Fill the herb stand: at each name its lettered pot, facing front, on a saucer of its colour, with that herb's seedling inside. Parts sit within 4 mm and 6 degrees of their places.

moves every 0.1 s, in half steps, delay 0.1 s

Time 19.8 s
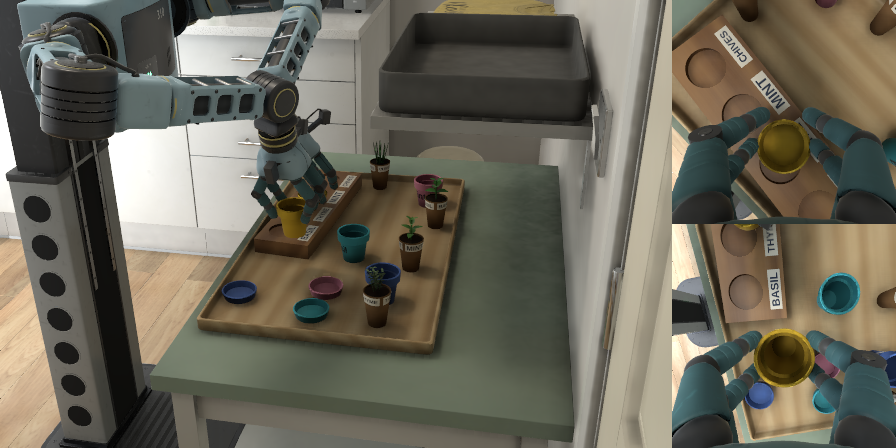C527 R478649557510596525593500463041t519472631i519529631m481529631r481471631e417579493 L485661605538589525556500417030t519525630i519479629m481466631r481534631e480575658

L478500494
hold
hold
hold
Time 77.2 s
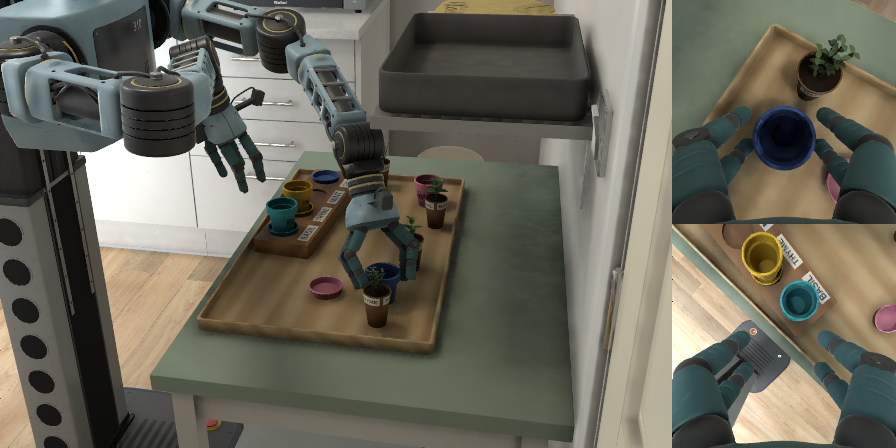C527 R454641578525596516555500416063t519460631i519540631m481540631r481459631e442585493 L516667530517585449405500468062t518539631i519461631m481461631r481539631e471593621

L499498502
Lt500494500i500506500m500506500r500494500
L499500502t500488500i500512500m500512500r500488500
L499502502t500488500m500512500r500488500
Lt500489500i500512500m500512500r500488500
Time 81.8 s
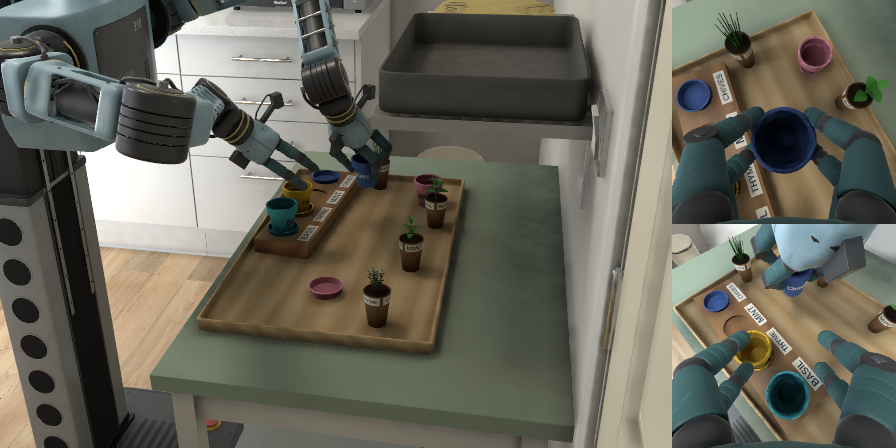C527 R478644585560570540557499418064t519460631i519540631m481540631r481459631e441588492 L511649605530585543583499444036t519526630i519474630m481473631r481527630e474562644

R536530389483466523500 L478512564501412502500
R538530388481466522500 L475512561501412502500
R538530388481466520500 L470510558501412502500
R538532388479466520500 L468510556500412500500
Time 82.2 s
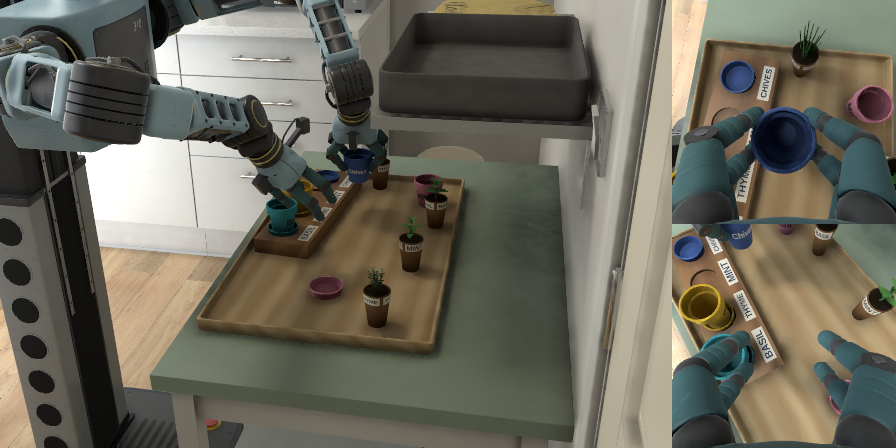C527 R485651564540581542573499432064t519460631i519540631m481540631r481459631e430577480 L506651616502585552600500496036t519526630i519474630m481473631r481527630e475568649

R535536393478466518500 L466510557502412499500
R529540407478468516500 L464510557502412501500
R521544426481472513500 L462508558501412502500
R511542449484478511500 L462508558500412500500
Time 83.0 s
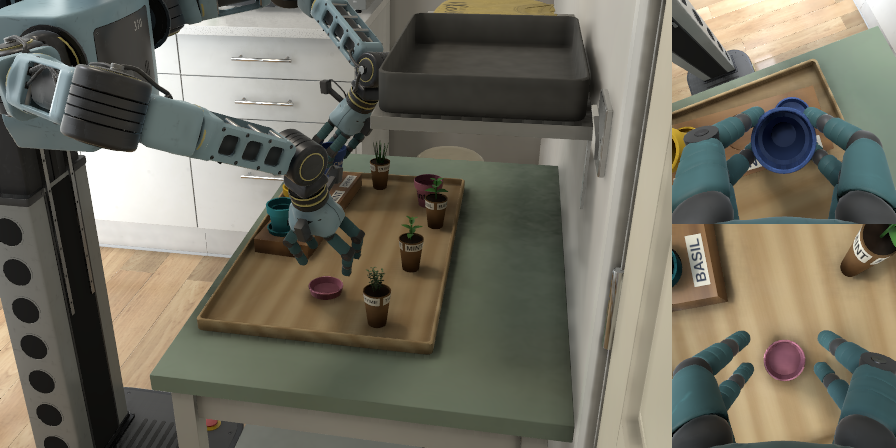C527 R493663541517593534589500455064t519460631i519540631m481540631r481459631e429578480 L492655635455585527551500586036t519526630i519474630m481473631r481527630e472574671

R496500501 L477504529500460500500t500498500i501503500
L484500519500476500500e488516530
Li501506498m501507498r501493498e493510514
Lt500496499i501507498m501509498r501491498
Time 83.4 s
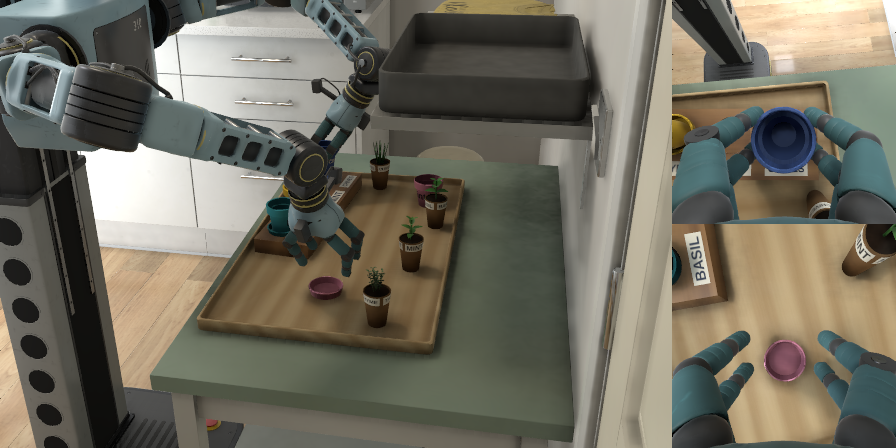C527 R493664541517593534589500455064t519460631i519540631m481540631r481459631e430578480 L488655640450585515529500596037t519526630i519473631m481473631r481527630e468575681

Lt500495499i501508498m501510498r501490498
hold
Li501507499
R498506501 L500508500i501507499
R498520501e508504506 L501524502499500496500i501508499m501510498
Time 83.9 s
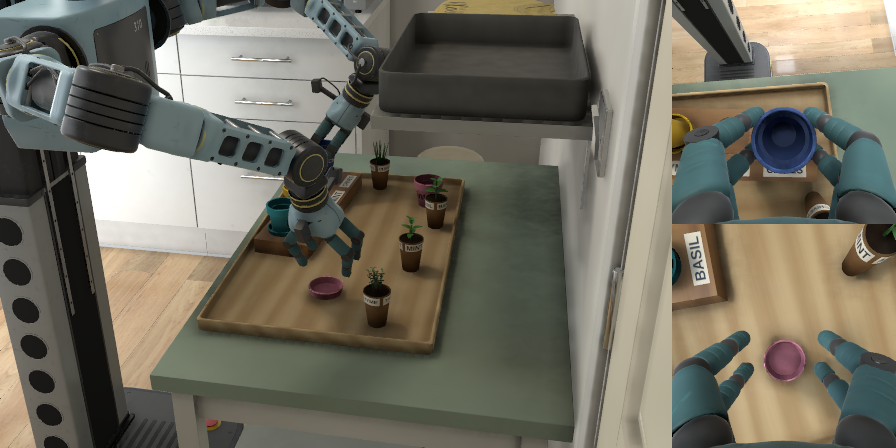C527 R493664541517593534589500455064t519460631i519540631m481540631r481459631e430579480 L488655640449585515529500596036t519526630i519474630m481473631r481527630e467576682

R498532501 L501534502496500495500m501510498
R499536498 L501534502m501510498
R498534499 L500526500
R498526501
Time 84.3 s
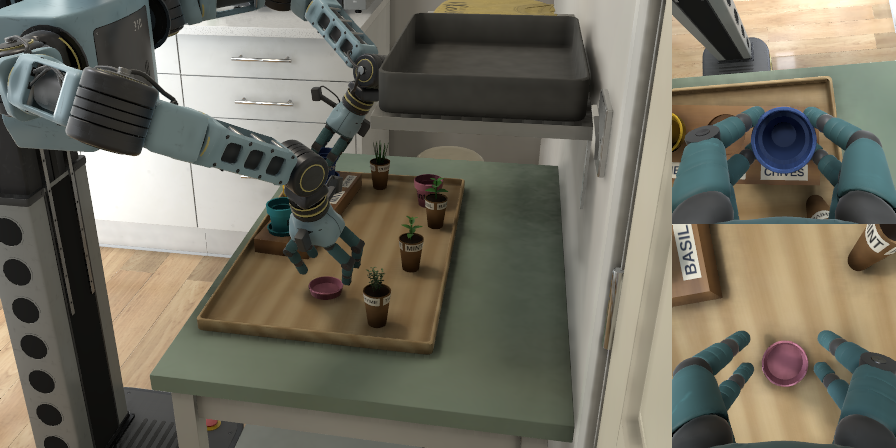C527 R493668541517593534589500455064t519460631i519540631m481540631r481459631e431580481 L489660640451586514529501596036t519526630i519474631m481473631r481527630e468578681

R498516501 L498504501t500497499i501505498m501507498r501492498
R500508500 Lt499496499i501507498m501508498r501490498
Lt499495499i501507498m501509498r501490497
R498500501 Li501508498m501509498r501490497
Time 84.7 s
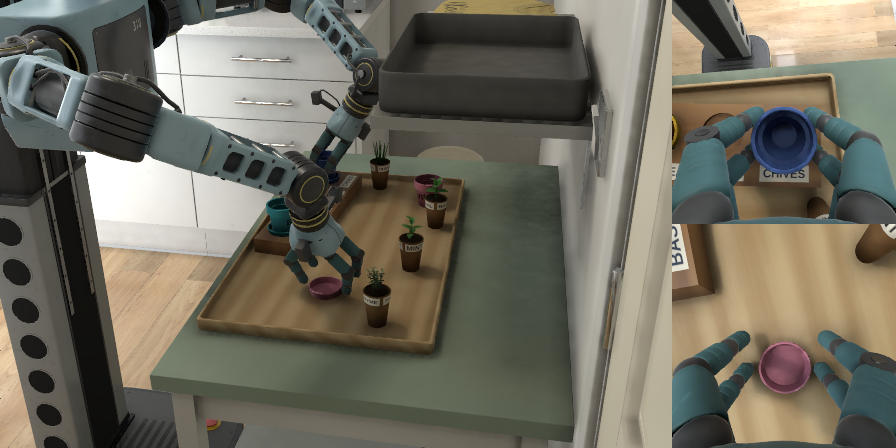C527 R493672541517593534589500455064t519460631i519540631m481540631r481459631e432582481 L489662640451586514529501596036t519526630i519474631m481473630r481527630e468578681

Li501507499m501509498r501490498
hold
R498500501t500512500i500488500m500488500r500512500 Lt500498499i500504499m500505499r500495499
R500502500 Lt501500500i500500499m500501500r500500499
Rt500512500i500488500m500488500r500512500 Lt500502500i500498500m500498500r500502500
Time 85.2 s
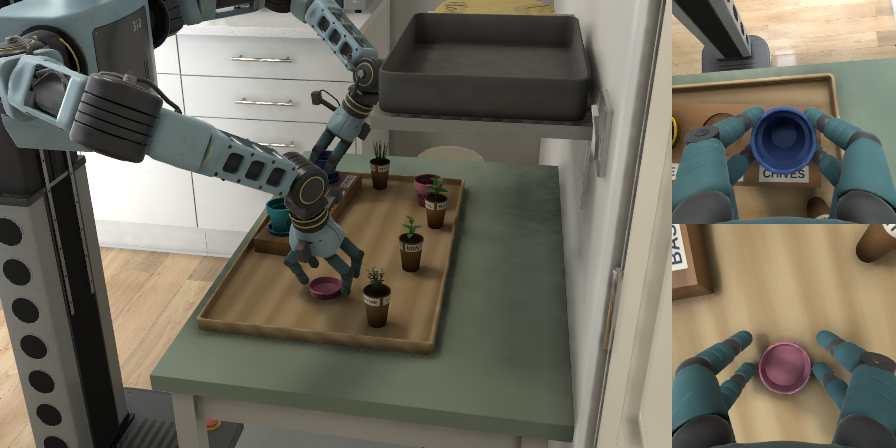C527 R493672541517593534589500455054t519465631i519536631m481536631r481464631e432582481 L489662640451586514529501596036t518526630i519474631m481473630r481527630e468578681

R498502501t500499500i500499500m500498500r500502500 Lt500504500i500496500m500496500r500504500
Rt500500499i500497500m500492499r500508499 Lt499511500i500489500m500489500r500511500
Rt500503498i500493498m500487497r500513497 Lt500511501i500489501m500489501r500511501
Rt500506499i500491498m500485497r500515497 L496492499m500492501r500508501
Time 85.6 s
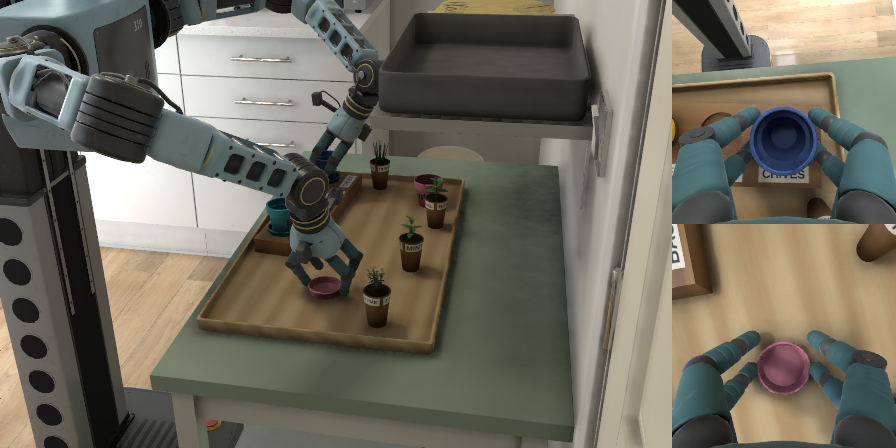C527 R493673541517593533589500455043t519470631i519529631m481534632r481465631e432582481 L489662641451586514529501596049t518533630i519467631m481467630r481533630e468578681

Rm500486497 L498484499
L498468499502508499500
L498448499502520499500
L499436496500540500500
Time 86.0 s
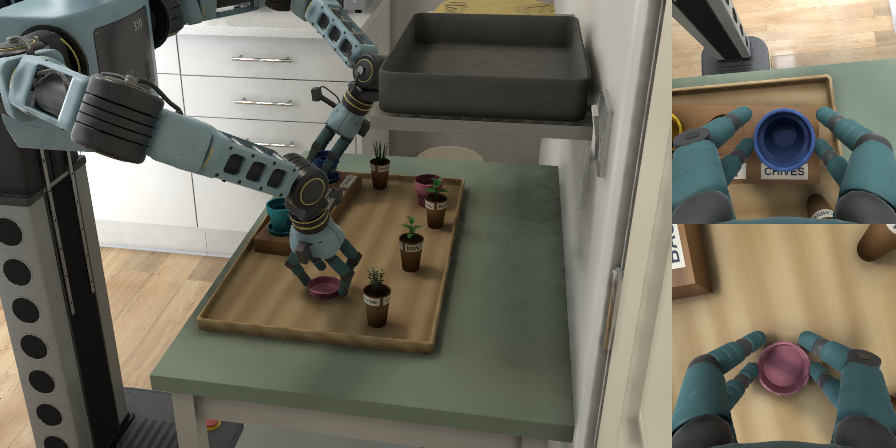C527 R493673541517593534589500455030t519476630i519521629m481533631r481466631e432582481 L489659640452586515531501595061t519538631i519461631m481461631r481539631e467577682

L502434491501560502500
L507440481503576503500
L513448472505582503500
L515460465505586503500
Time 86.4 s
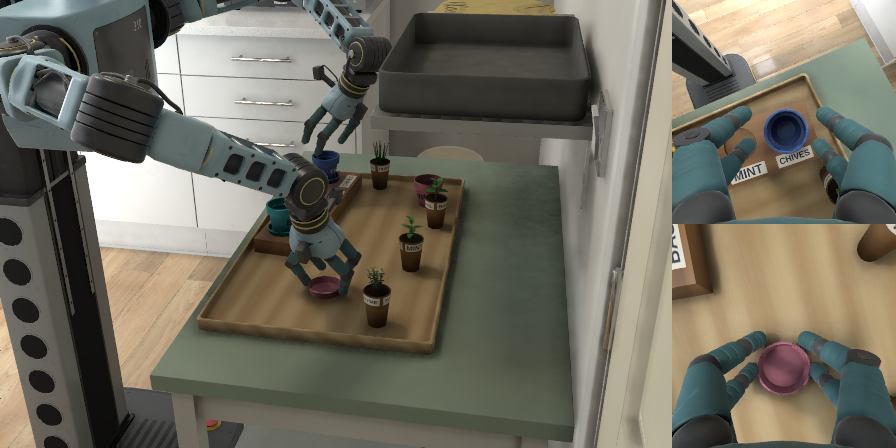C527 R493673541517593533589500455029t519476630i519521629m481534631r481466631e432582481 L490648639460586532564501577061t519539631i519461631m481461631r481539631e468572679

L520470459502586501500
R498498501 L521478457502586501500
L523486454504586501500
R498492501 L525494454504586499500e511484447
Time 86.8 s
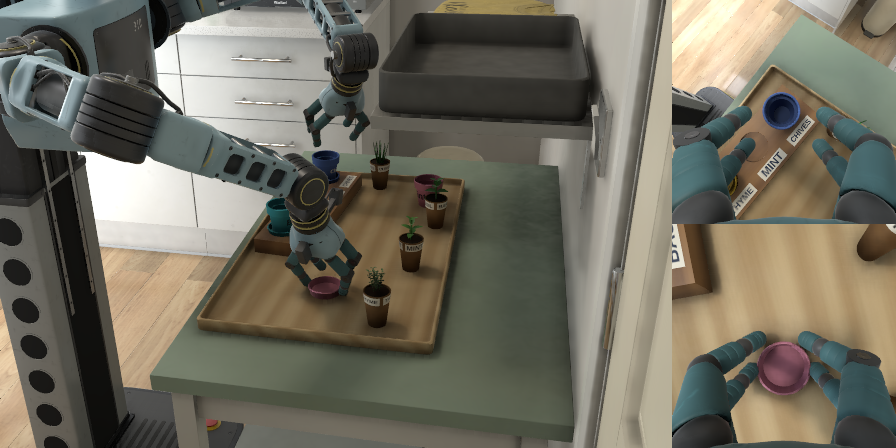C527 R493673541517593534589500455029t519476630i519521629m481534631r481466631e432582481 L495642632482585550594500534061t519539631i519461631m481461631r481539631e472568669

R498484501 L525500454504586499500e506484455
R499466502 L525504456504586499500e505486464
R498444507 L527504455501586498500e501488475
R498426521 L530506459501586498500
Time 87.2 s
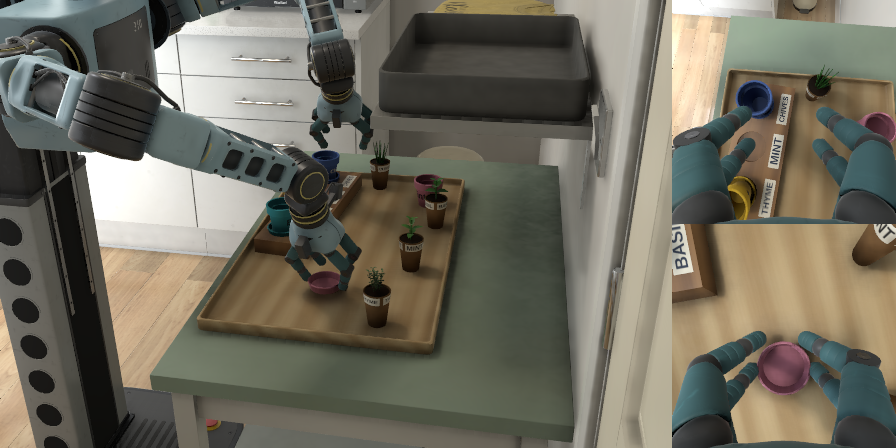C527 R493669541517593534589500455029t519476630i519521629m481534631r481466631e431581481 L500642624511583555598500481061t519539631i519461631m481461631r481539631e473566661

R494418547 L531508463501586498500
R492426577 L535508468503586497500
R490440602e539462545 L540508473501586498500
R491456619e550462561 L544510480501586496500
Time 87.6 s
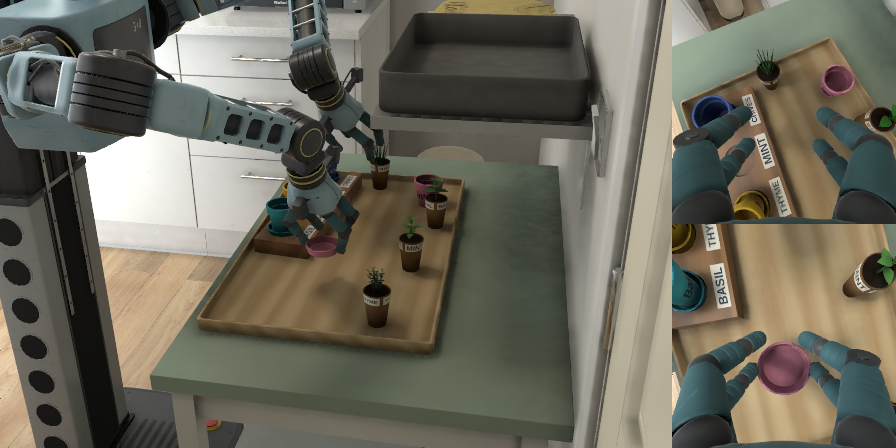C527 R492656550517593533589499455029t519476630i519521629m481534631r481466631e431575482 L508644617538582543574500433061t519539631i519461631m481461631r481539631e473564660

R489468627 L546510487499586496500e488506555
R488474630 L548510495499586496500e485522575
R488476630500500500500 L550508501499586496500e480540593
R488476630 L552510509498586494500e470552603
